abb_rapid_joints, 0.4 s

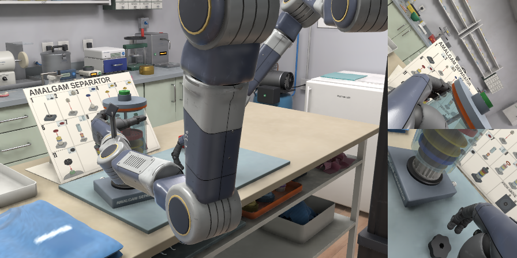R joints 36 87 -142 85 14 -18 101, 522 -190 60, 0 0 -100, 94 34 0, 50, tips 15 15 124, 24 80 125, 6 81 125, -10 40 64, -21 39 58. L joints -11 13 -2 70 123 -24 -28, 599 -18 231, 34 -93 12, -94 -34 0, 94, tips 15 7 125, 20 -101 125, 3 -102 126, -13 -102 122, -28 -103 103. Torso joints 738. Base. Camera -280 663 515, 65 -70 -28, -73 -68 0
T_ROB_R: MoveAbsJ [36.1,86.6,-142.2,85.2,14.3,-18.4,100.8], vmax, fine, tool0;
T_ROB_R: g_MoveTo 50.1;
T_ROB_R: Set_thumb [15.2,15.3,124.1];
T_ROB_R: Set_index [23.7,79.8,125.2];
T_ROB_R: Set_middle [6.2,81.1,124.8];
T_ROB_R: Set_ring [-9.9,40.3,64.5];
T_ROB_R: Set_little [-21.3,39.4,58.2];
T_ROB_L: MoveAbsJ [-10.9,13.0,-1.9,69.8,122.5,-23.8,-28.5], vmax, fine, tool0;
T_ROB_L: g_MoveTo 93.8;
T_ROB_L: Set_thumb [14.9,7.0,124.5];
T_ROB_L: Set_index [20.1,-101.4,125.5];
T_ROB_L: Set_middle [3.3,-102.2,126.1];
T_ROB_L: Set_ring [-13.0,-101.7,121.6];
T_ROB_L: Set_little [-28.0,-103.2,102.9];
Set_torso [737.6];
Set_base [0.0,0.0,0.0];

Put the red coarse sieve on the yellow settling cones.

T_ROB_R: MoveAbsJ [36.0,86.6,-142.2,85.2,14.4,-18.3,100.8], vmax, fine, tool0;
T_ROB_R: g_MoveTo 54.2;
T_ROB_R: Set_thumb [15.2,12.0,124.0];
T_ROB_R: Set_index [23.7,81.6,125.1];
T_ROB_R: Set_middle [6.2,80.9,125.7];
T_ROB_R: Set_ring [-9.8,40.2,66.3];
T_ROB_R: Set_little [-21.5,38.9,58.9];
T_ROB_L: MoveAbsJ [-13.4,13.4,1.3,65.2,129.1,-27.0,-36.4], vmax, fine, tool0;
T_ROB_L: g_MoveTo 79.3;
T_ROB_L: Set_thumb [17.0,-29.5,126.5];
T_ROB_L: Set_index [21.2,-84.1,128.5];
T_ROB_L: Set_middle [4.2,-90.0,126.9];
T_ROB_L: Set_ring [-12.5,-95.6,122.6];
T_ROB_L: Set_little [-27.6,-103.8,102.7];
Set_base [0.0,-0.1,0.0];
